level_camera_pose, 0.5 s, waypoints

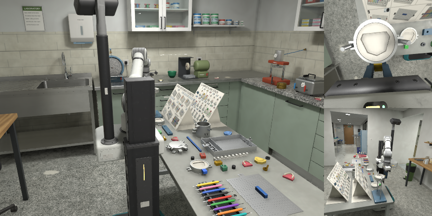R -133 481 2027, 1 100 0, 27 0 -96, 22. Base. Camera 713, 0 30 95, 100 0 0
R467620757501600500527500404022 B500500500

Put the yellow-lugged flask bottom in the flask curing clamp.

R467654756501600501527500404000
